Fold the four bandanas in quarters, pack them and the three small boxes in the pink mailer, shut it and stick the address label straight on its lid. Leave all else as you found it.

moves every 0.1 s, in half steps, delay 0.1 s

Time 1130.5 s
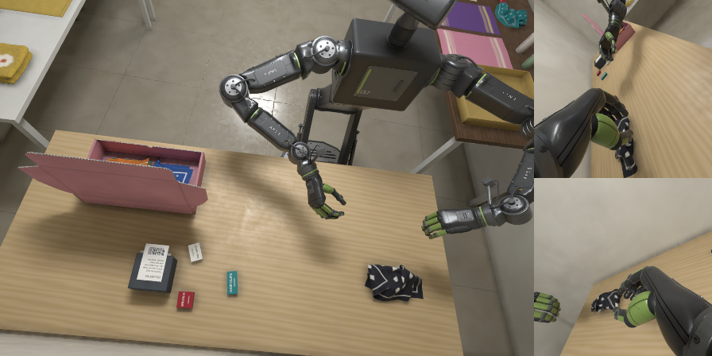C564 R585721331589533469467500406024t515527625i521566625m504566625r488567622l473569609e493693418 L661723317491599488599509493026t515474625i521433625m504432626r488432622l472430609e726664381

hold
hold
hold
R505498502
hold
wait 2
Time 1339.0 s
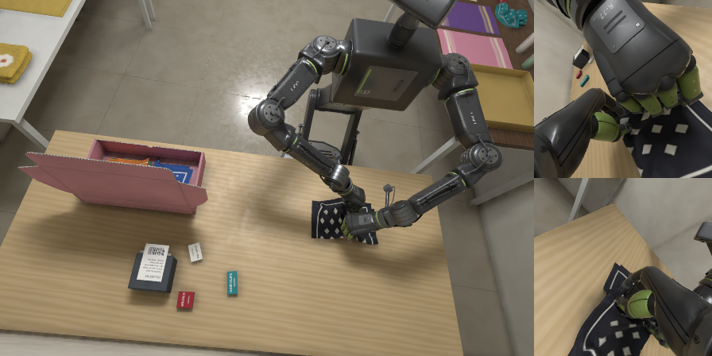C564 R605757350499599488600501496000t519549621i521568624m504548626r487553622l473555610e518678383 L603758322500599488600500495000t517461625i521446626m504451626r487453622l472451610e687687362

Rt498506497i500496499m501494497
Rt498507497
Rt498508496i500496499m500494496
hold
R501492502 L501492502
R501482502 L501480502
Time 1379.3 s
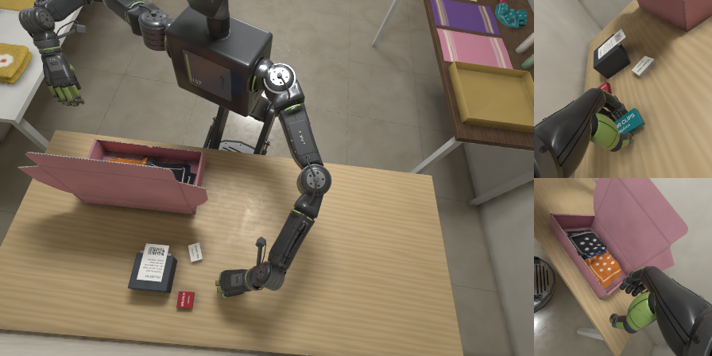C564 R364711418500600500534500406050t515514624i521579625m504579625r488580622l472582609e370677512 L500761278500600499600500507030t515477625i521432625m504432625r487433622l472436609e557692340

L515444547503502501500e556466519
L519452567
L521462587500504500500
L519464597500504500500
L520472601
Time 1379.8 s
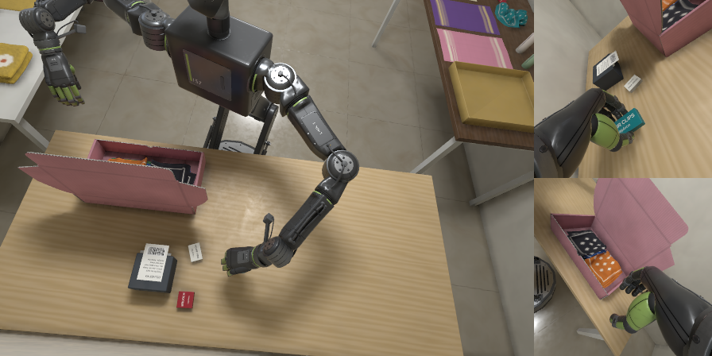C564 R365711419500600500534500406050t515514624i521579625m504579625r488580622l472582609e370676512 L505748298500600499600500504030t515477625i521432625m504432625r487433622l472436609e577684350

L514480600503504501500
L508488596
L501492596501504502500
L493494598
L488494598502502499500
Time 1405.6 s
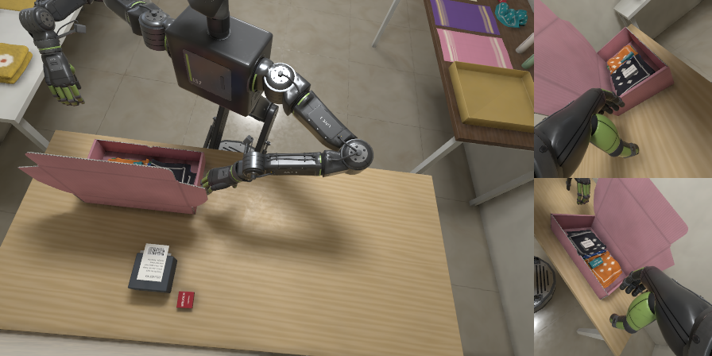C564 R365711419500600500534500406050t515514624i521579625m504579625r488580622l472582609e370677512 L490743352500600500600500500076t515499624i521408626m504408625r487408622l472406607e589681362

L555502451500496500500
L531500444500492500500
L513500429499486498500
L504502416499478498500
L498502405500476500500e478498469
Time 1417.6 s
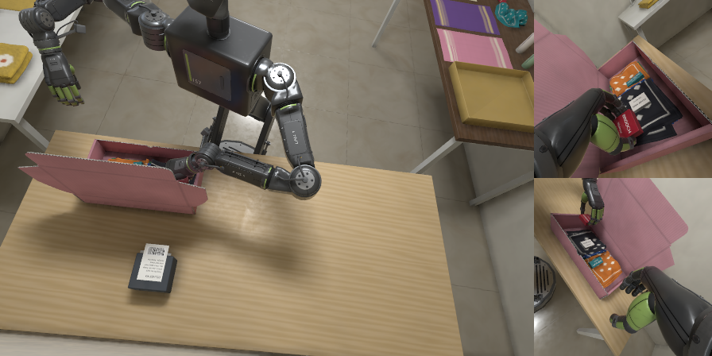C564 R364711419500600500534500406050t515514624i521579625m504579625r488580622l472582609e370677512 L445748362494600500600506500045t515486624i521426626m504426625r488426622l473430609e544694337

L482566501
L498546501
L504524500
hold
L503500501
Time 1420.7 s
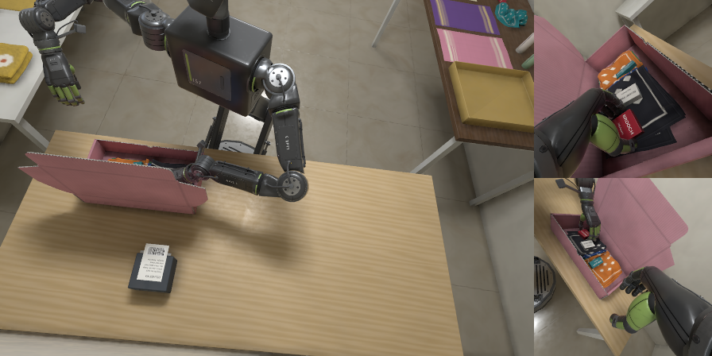C564 R364711419500600500534500406050t515514624i521579625m504579625r488580622l472582609e370677512 L443764362493600500600507500057t515490625i521418626m504418625r488418622l473416609e542704339

hold
hold
hold
hold
L503484501e497486495
L503468501
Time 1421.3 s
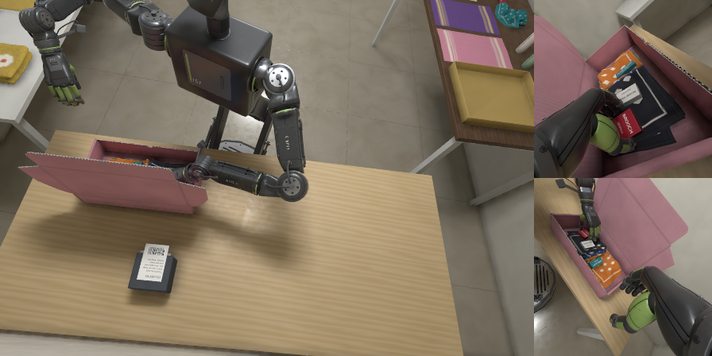C564 R364711419500600500534500406050t515514624i521579625m504579625r488580622l472582609e370677512 L443764362493600500600507500055t515489625i521418626m504418625r488418622l473416609e542704339

L503454501
L503444501
L505440502500496500500
L506440503500492500500
L504438507500490500500
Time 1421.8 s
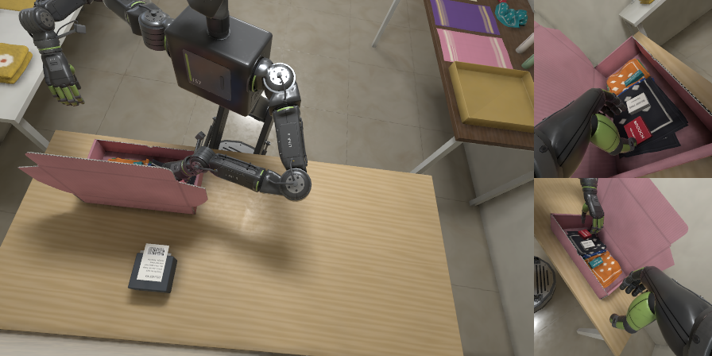C564 R364711419500600500534500406050t515514624i521579625m504579625r488580622l472582609e370677512 L443749362493600500600507503055t515488625i521418626m504418625r488418622l473416609e542696337

L505440509500490500500
L505440513500490500500e491468491
L505442513500490500500
L506454510500492500500
L507468508500494500500
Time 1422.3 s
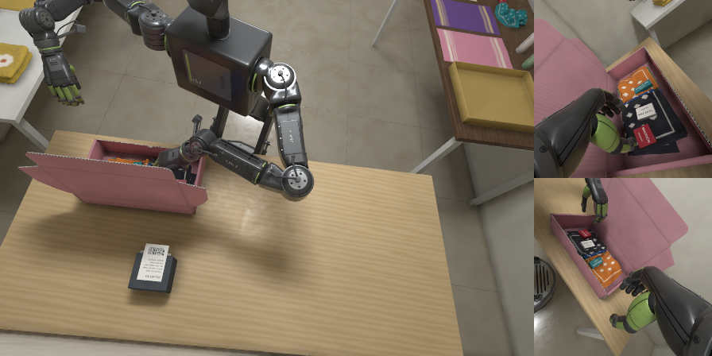C564 R364711419500600500534500406050t515514624i521579625m504579625r488580622l472582609e370677512 L444733365493600499599507512055t515488625i521418626m504418625r488418622l473416609e541688335

L505484504
hold
hold
hold
B498495504
B495486510
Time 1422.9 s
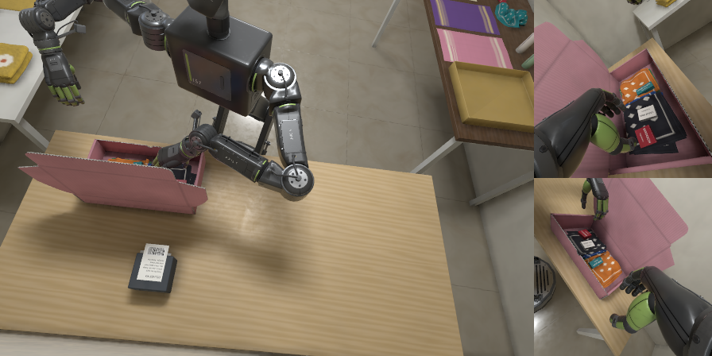C564 R364710418500600500535500406050t515514624i521579625m504579625r488580622l472582609e369677512 L445732366493600499599507513055t515488625i521418626m504418625r488418622l473416609e540687336

B493476518
B490468524
B487460529
B485453534
B485447539
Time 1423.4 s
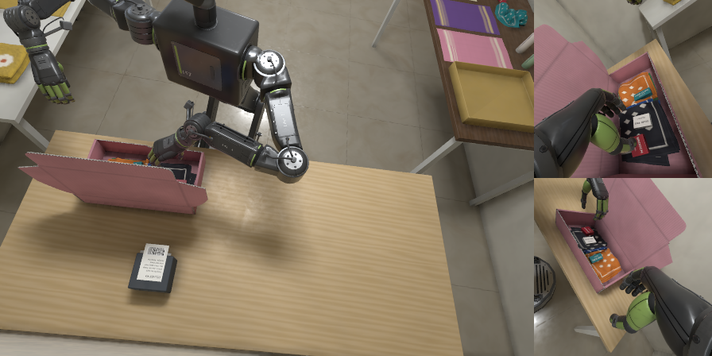C564 R354711420500600500542500409050t515514624i521579625m504579625r488580622l472582609e355677513 L439732374493600499597507521055t515488625i521418626m504418625r488418622l473416609e537688349

B484445541
B483443542
B483444541
B484445541
B485450537
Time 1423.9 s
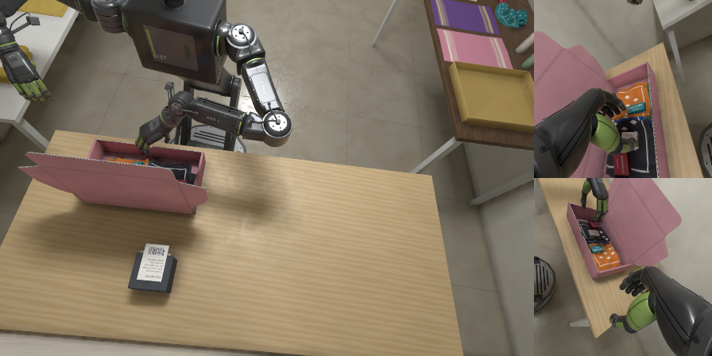C564 R333711421500600500557500418050t515514624i521579625m504579625r488580622l472582609e314677512 L424731390493600497592507538055t515488625i521418626m504418625r488418622l473416609e525688385

B487455533
L506498499500500500500 B488462528
B490469523
B493478516
B497489509
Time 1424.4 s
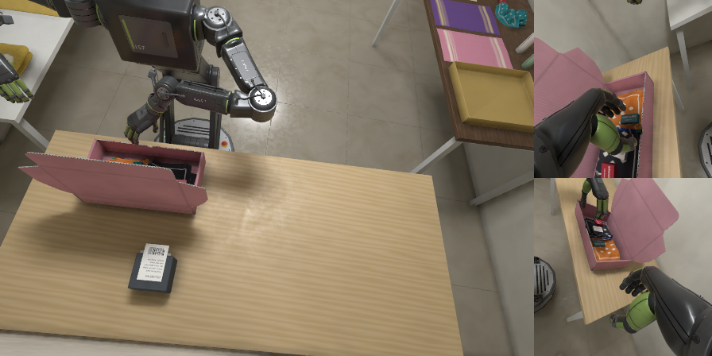C564 R321711419500600500565500424050t515514624i521579625m504579625r488580622l472582609e295677508 L415731397494600497588507547055t515488625i521418626m504418625r488418622l473416609e517687401

L503500498
hold
hold
hold
hold
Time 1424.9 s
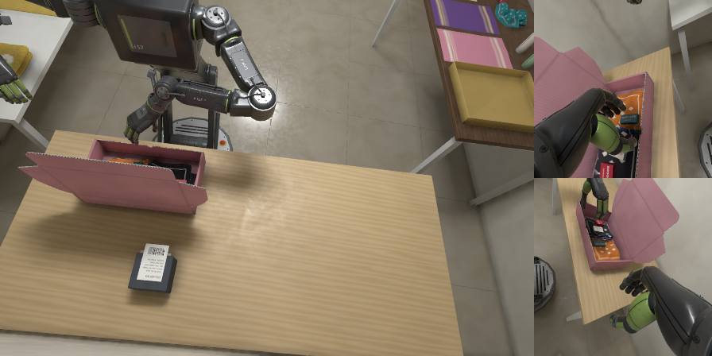C564 R321710418500600500566500425050t515514624i521579625m504579625r488580622l472582609e292677507 L415732397494600497588507548055t515488625i521418626m504418625r488418622l473416609e515687403

hold
hold
hold
R503496494503502496500t500497500i500503500m500503500r500503500l500503500 L511480491498494501500t500495500i500504500m500504500r500505500l500504500
R500494484504504491500 L517458481497488504500m500505500
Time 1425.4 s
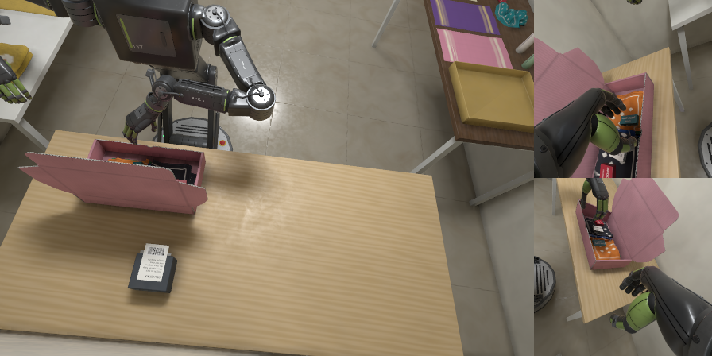C564 R320711418501600500565500424050t515514624i521579625m504579625r488580622l472582609e292677507 L414731397494600497587507548055t515488625i521418626m504418625r488418622l473416609e515687403

R498494476507506487500 L521440472497484504500i500505500r500505500l500504500
R497494470510508485500 L526428465497480504500t500496500i500502500m500501500r500502500
R496494463511508483500 L528424459496478505500t500501500
R497492463511508483500 L528426459496478505500t500495499i500504499m500502500
R499492462511508483500 L527426458496476505500t500500499i500501500m500501500
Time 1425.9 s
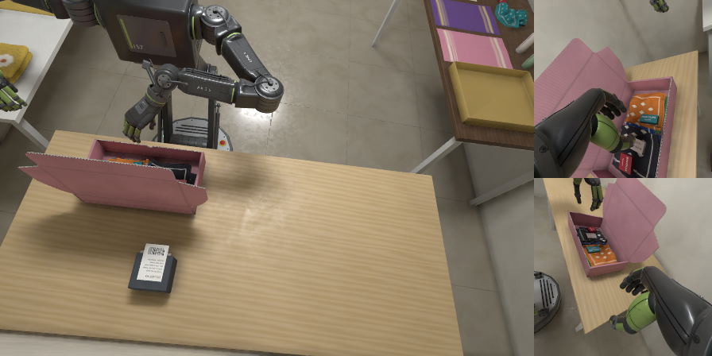C564 R320709409517598509560497420055t515512624i521582625m504582625r488583622l472585609e289675496 L421711387491599491576513564044t515483624i521424625m504423625r488423622l473421609e520677405

R498494460509508483500 L525428459496476505500e510458506
R497494458509508483500e494498453 L522428458496478505500t500502500
R497492458509508483500 L520430457496478505500
R499492457510508481500 L518428458495474503500
R498492455512510480500 L518422458495472503500
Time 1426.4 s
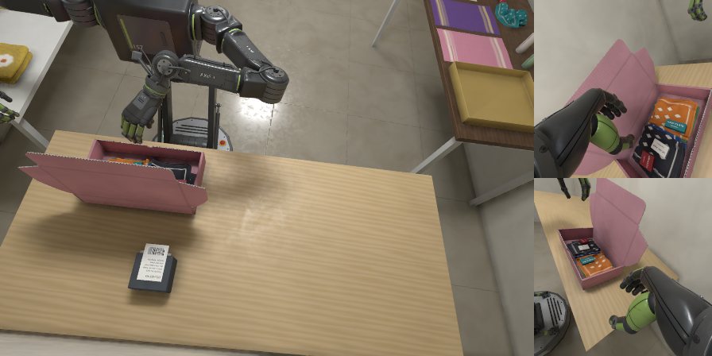C564 R319708398532593516554496416055t515512624i521582625m504582625r488583622l472585609e287675485 L426694376489598486561518577044t515483624i521424626m504424625r488423622l473421609e521670406

R499494453512510480500 L516422459495470503500
R501494452512508480500 L516422459494470501500e476452495
R500494450512510480500 L515426457494470501500e475450496
R500494447512510480500 L514436456494472501500
R503496443512510480500 L510450451494472501500
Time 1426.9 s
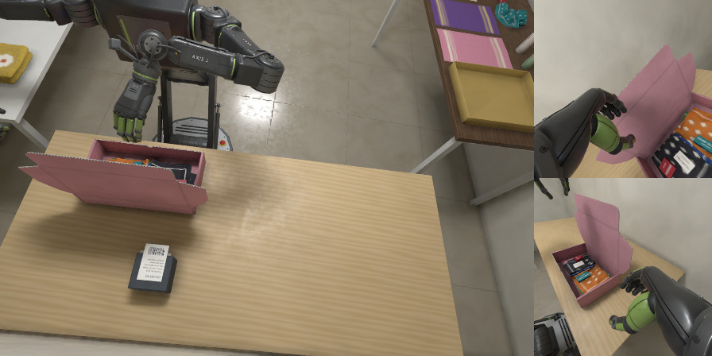C564 R319706383554581524544497410055t515512624i521582625m504582625r488583622l472585609e288675467 L430672362492597478534523591044t515483624i521424626m504424625r488423622l473421609e515656405

R505498440513510482500 L507468446495470503500
R508500432512510480500 L504484436497472502500
R513504429510508481500 L501498431497474499500
R514506439508508486500e526502431 L501506440497478499500
R514504456506506490500 L501508456498486501500
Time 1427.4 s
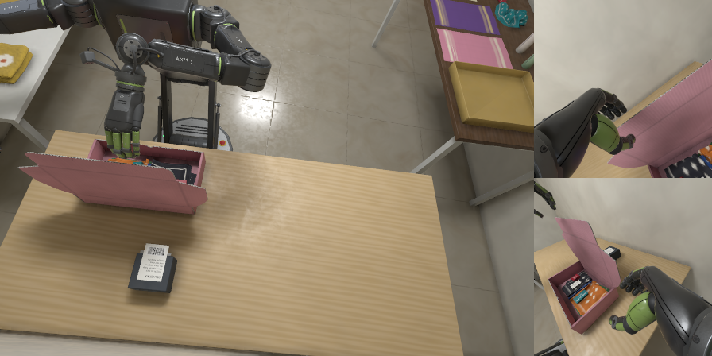C564 R322707364569567527537500407055t515512624i521582625m504582625r488583622l472585609e294677447 L431669344497597475510525596044t515483624i521424626m504424625r488423622l473421609e505653401

R509498479502504495500 L501504481498494501500
L502500499
R503496505500500500500
R502498503 L502498503
hold
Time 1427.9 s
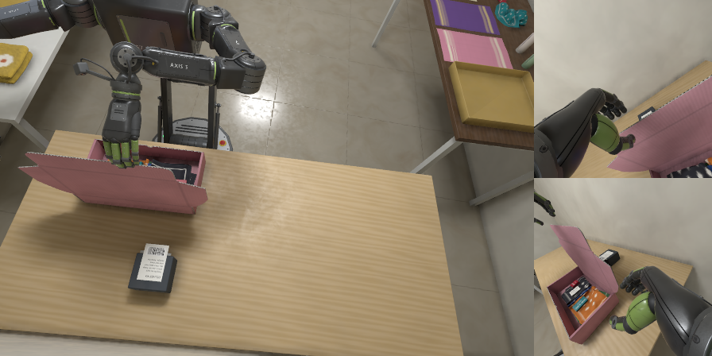C564 R322707362572564527535500406055t515512624i521582625m504582625r488583622l472585609e296677444 L430669341498597474508526596044t515483624i521424626m504424625r488423622l473421609e503653400

hold
hold
hold
hold
R503496505 L505496504
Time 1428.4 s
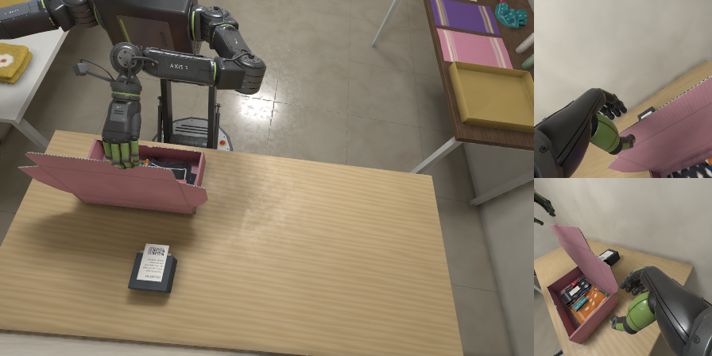C564 R322707361572564527535500406055t515512624i521582625m504582625r488583622l472585609e296677443 L430670341498597474508526596044t515483624i521424626m504424625r488423622l473421609e503653400

hold
R504496503
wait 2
L503508501498500501500t500495500i500506499m500505500r500505500l500504500
L502518499496500500500
L503528496496500500500i500505500r500505500l500504500
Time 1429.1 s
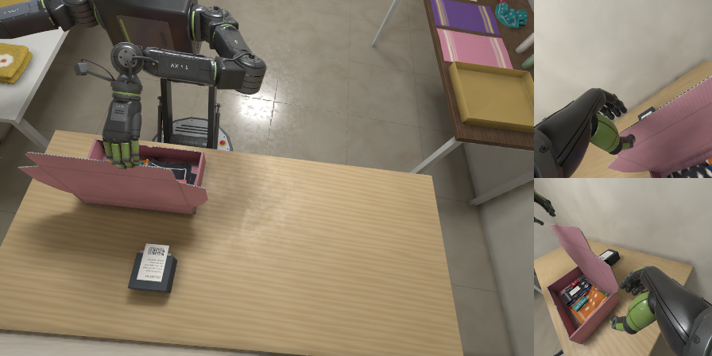C564 R323707362572564527535500406055t515512624i521582625m504582625r488583622l472585609e296677444 L430671341498596473508527596039t515481624i521427625m504426625r488426622l473423609e504655400

L503536496494500501500t500497500i500502500m500503500r500503500l499504500e506514499
L502540499492500502500t500499500i500499500m499500500r500502500e509518500
L503536501491500500500t500494500i500502500m500502500
L502530503494500501500t500499500i500501500m500500501l500501500
L502520503496500500500t500495499i500504500m500502500
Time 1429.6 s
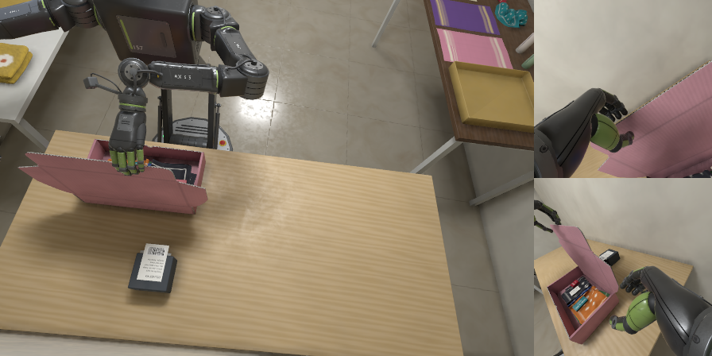C564 R323707362572564527535500406055t515512624i521582625m504582625r488583622l472585609e296677444 L430681340497594467508533594030t515475624i521430625m504430625r488430622l472428609e506660400

L504510503t500501500i501500500m500501500
hold
Lt500502501i500498500
hold
Lt500496500i499504500m500505500r500505500l500505500
Lt500495500i500504500
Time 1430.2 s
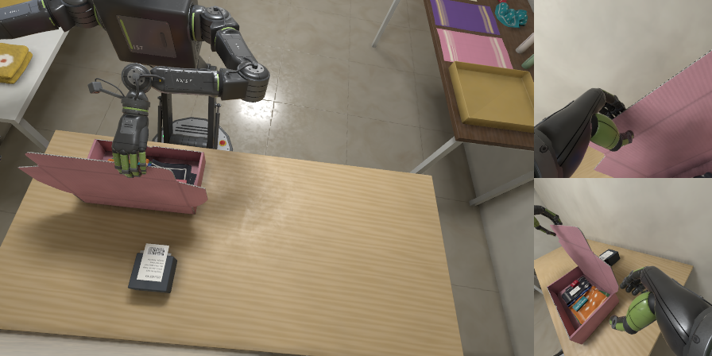C564 R323707362572564527535500406055t515512624i521582625m504582625r488583622l472585609e296677444 L430683340497594466507534594030t515475624i521431625m504431625r488430622l472428609e507661400

Lt500495500i500504500m500505500r500505500l500505500
Lt500496500i500504500m500505500r500505500l500506500
Lt500496500i500504500m500505500r500505500l500506500
Lt500496500i500504500m500505500r500505500l500506500
Lt500496500i500504500m500505500r500505500l500506500
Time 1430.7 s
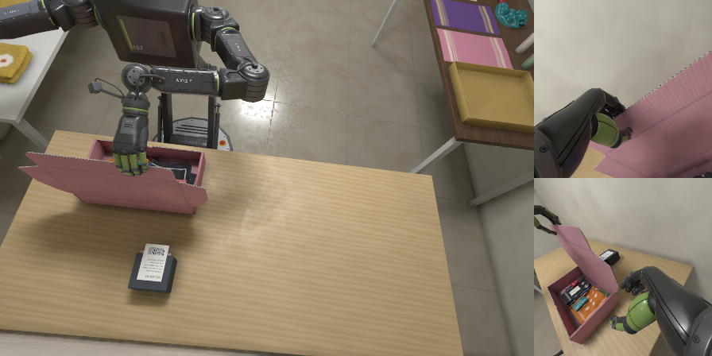C564 R323707362572564527535500406055t515512624i521582625m504582625r488583622l472585609e296677444 L430683340497594466507534594015t515468624i521438625m504440625r488439622l472438609e507661400

Lt500496500i500504500m500505500r500505500l501506500
Lt500496500i500504500m500505500r500505500l501506500
Lt500496500i500505500m500506500r500505500l500505500
Lt499500500i500505500r500505500l500501500
Li500505500
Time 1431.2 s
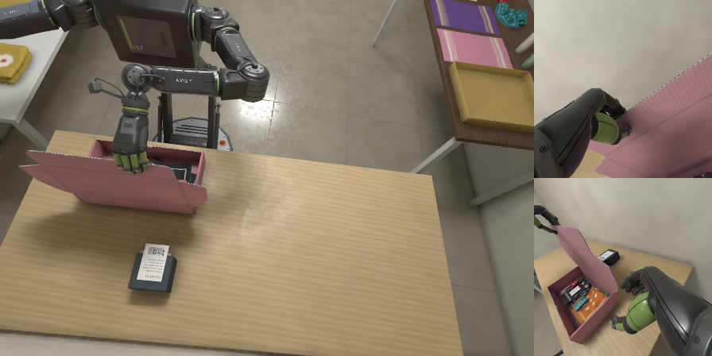C564 R323707362572564527535500406055t515512624i521582625m504582625r488583622l472585609e296677444 L430683340497594466508534594004t515464625i521444625m504448626r488446622l472444610e507661400

Lt500498499i500504500r500503500l501501499
Lt501492498i500501499r500501500l500502499
Lt501488496i500502498m500502498r500502499
Lt501486496i500503498m500503498r500503499l500501500
hold
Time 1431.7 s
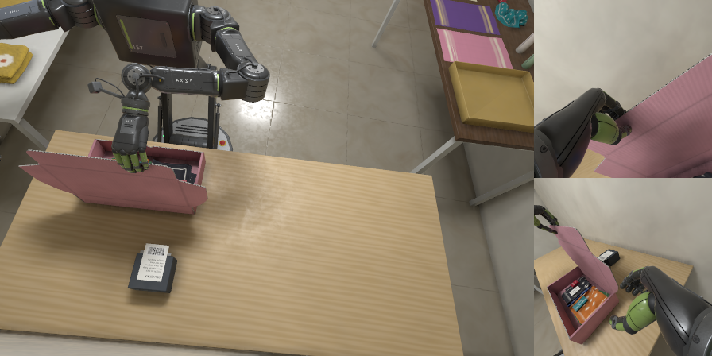C564 R323707362572564527535500406055t515512624i521582625m504582625r488583622l472585609e296677444 L430683340497594466508534594000t515463624i521448624m504449625r487448622l472444610e507661400

hold
Lm501504498r501504498l500502499
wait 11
L503498501
hold
hold
hold
L502498503497498502500
L503498505492498502500
L504498507487500501500
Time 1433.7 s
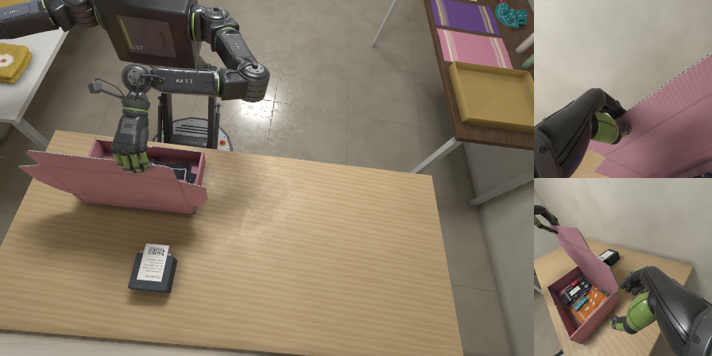C564 R323707362572564527535500406055t515512624i521582625m504582625r488583622l472585609e296677444 L430683340497594465507535593000t515463624i521448624m504449625r487448622l472444609e507661400

L502500508480500502500
L503500510479498503500
L502500512479498503500
L502502512479498503500t502488496i499502499m500503499r501505498l501503499
L502502512479498503500
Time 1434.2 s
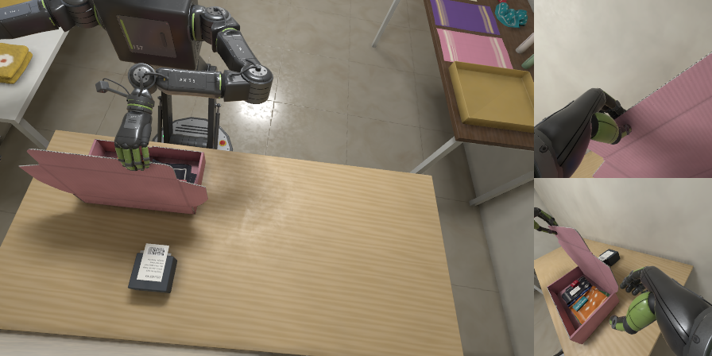C564 R323707362572564527535500406055t515512624i521582625m504582625r488583622l472585609e296677444 L431683341496587450507550586000t515463625i521448624m504449625r487448622l471443610e510664400

L504502511479498503500
L503504510478498501500e504510500
L504506511478498501500
L502506512479498503500
L502508512479498503500
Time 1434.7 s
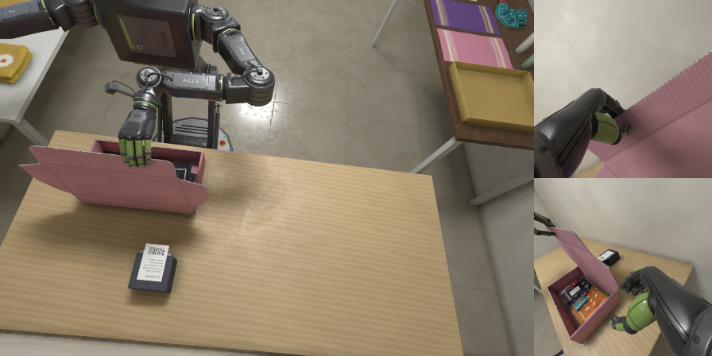C564 R323707362572564527535500406055t515512624i521582625m504582625r488583622l472585609e296677444 L431683344494574433506568573001t515464624i520447625m504449626r487448622l471442610e512668401

L504508511480498502500r501505497l502504499
L503510510482496501500
L503512510483496503500
L503512510485498502500
L503514510485498502500
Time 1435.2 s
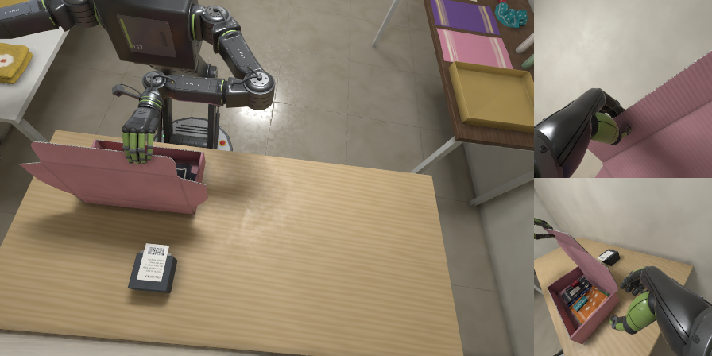C564 R323707362572564527535500406055t515512624i521582625m504582625r488583622l472585609e296677444 L431684346493563422505578563002t515464624i520446625m504449626r487448622l472440610e512671401

L502516508485496502500
L502516508488496502500i500506498l501504499e490512494
L503516505492498502500
L503498496502500499500
Lt502489497l502506498
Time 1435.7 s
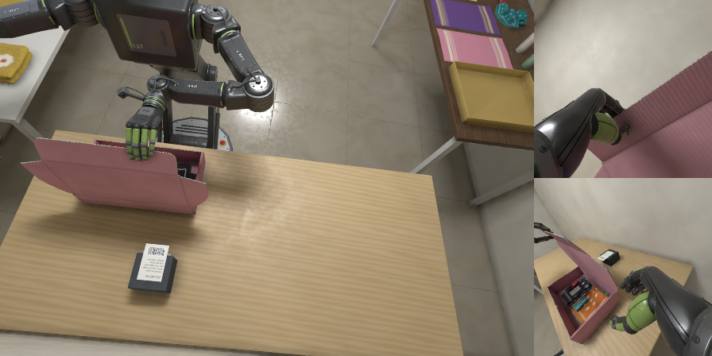C564 R323707362572564527535500406055t515512624i521582625m504582625r488583622l472585609e296677443 L431685349493553416505585553001t515463624i521445625m504448626r487447622l472439610e512674401

hold
hold
hold
Ll501504499
L501502502t503483495i500508497
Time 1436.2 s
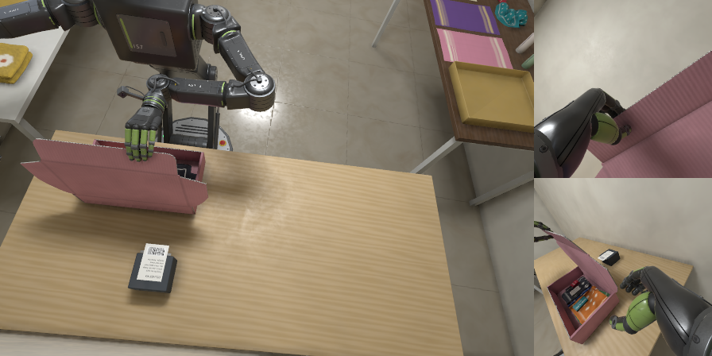C564 R323707362572564527535500406055t515512624i521582625m504582625r488583622l472585609e296677444 L431684348492556418506583556002t515464624i521445625m504449626r487448622l472440610e513673401

L501502502494498501500t504478492i499511496m500505497r501506497
L500504504488496502500
L501504506483496503500i499510496l501505499
L502506508480496502500
L502506508479496503500
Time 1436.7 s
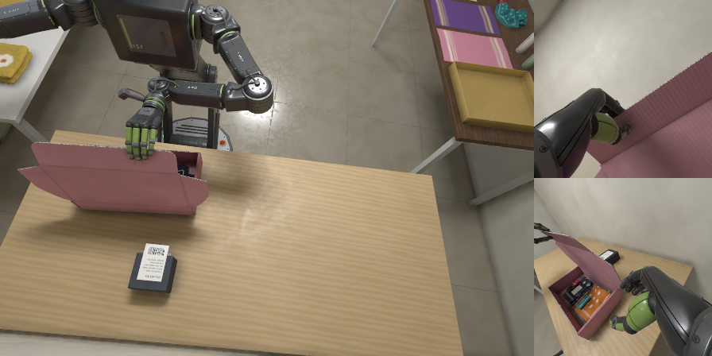C564 R322707362572564527535500406055t515512624i521582625m504582625r488583622l472585609e296677444 L431685349493548413505588548001t515463624i520446625m504449625r487449621l472443609e512676400

L502502508480498504500
L500502509480498504500
L502504508479498503500
L502506508479498503500
L504506507479498503500i500511496l499503499
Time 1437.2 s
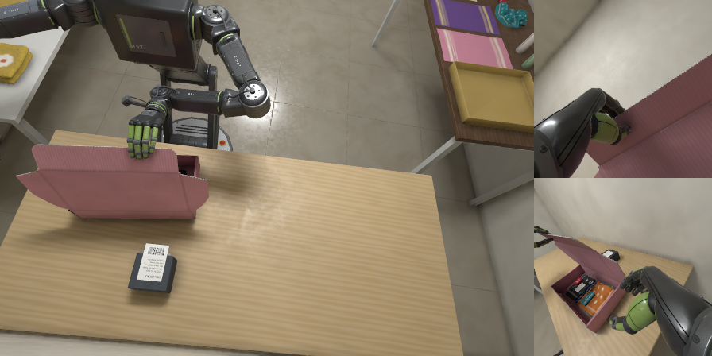C564 R323707362572564527535500406055t515512624i521582625m504582625r488583622l472585609e296677444 L431687351494533406503594533001t515464625i520445625m504449625r487449621l472442610e510681400

L503508505477500504500
L503508505480500504500
L502508508483500503500
L501510506486500503500
L503510505490500503500e491506496
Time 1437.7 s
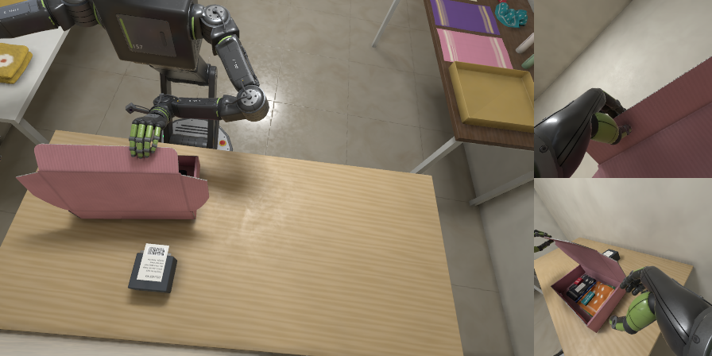C564 R323707362572564527535500406055t515512624i521582625m504582625r488583622l472585609e296677444 L431688352493520402502598520001t515464624i522446625m504449625r487449621l472442609e509684400

L502512503492500502500e494508497
L503510501e494520501
L503508501e499520503
hold
L503506498
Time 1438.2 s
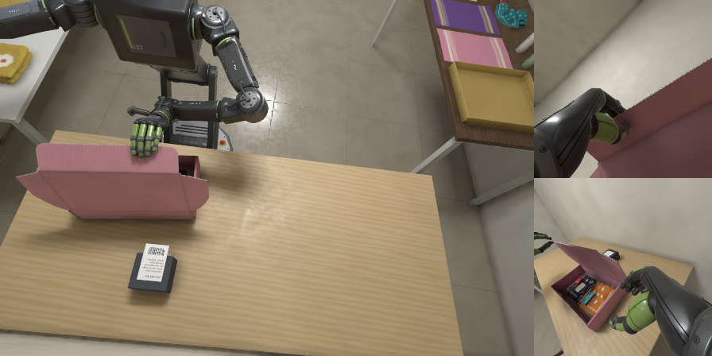C564 R323707362572564527535500406055t515512624i521582625m504582625r488583622l472585609e296677444 L431689353493516401501599516000t515462624i522446625m504449625r487448621l471442609e508687400

hold
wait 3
L500506496498498501500
L498504492
L497504490498498501500
L494504490497498502500
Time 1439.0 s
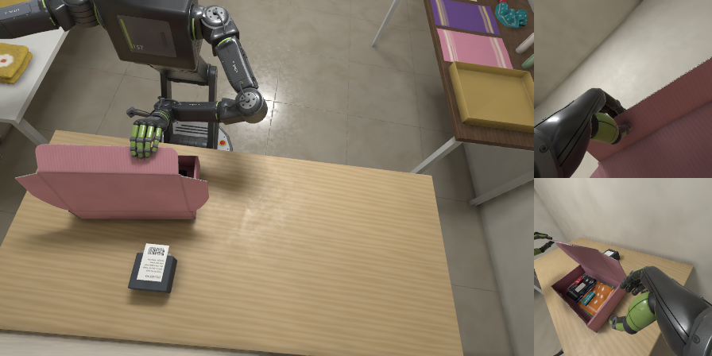C564 R323707362572564527535500406055t515512624i521582625m504582625r488583622l472585609e296677443 L430689352494515401501599515000t515462624i522446625m504449625r487448621l471442609e507688399

L494504490t505480492l501504499
L496504489497498502500
L500504491
L500504491497498502500
L499504489
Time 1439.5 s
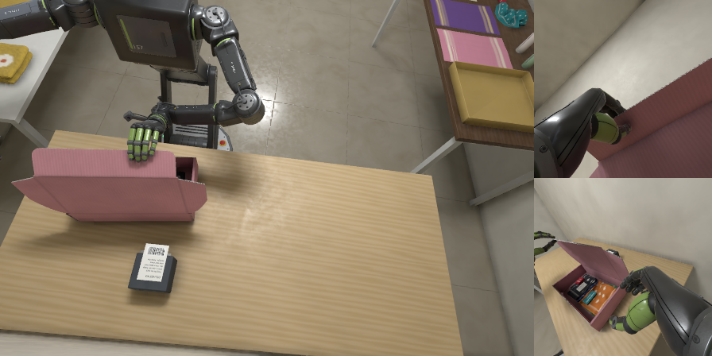C564 R323707362572564527535500406055t515512624i521582625m504582625r488583622l472585609e296677444 L429690349495512401501599512000t515462624i522447625m504449625r487448622l471442609e506688399

L499508489498498501500
L500510491498496501500
L500512491498496501500
L500514491498496501500
L501516493t505481493m501507497r502507497l502504499
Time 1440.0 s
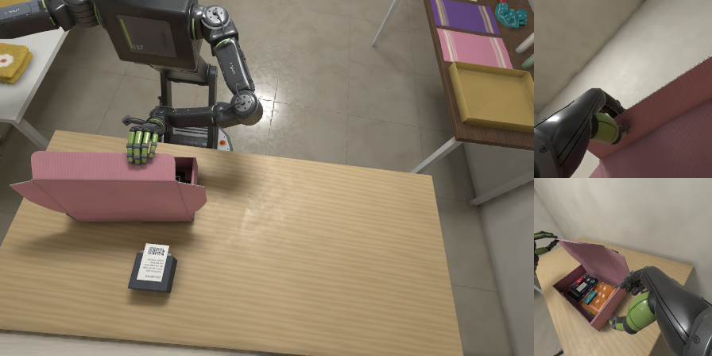C564 R323707362572564527535500406055t515512624i521582625m504582625r488583622l472585609e296677443 L429690347498510401501599510000t515461624i522447625m504448626r487448622l471443609e504689398

L501518493
L502518495
L500520496e490506499
L500522496t505483493i498511495m500508495e487506498
L500520496
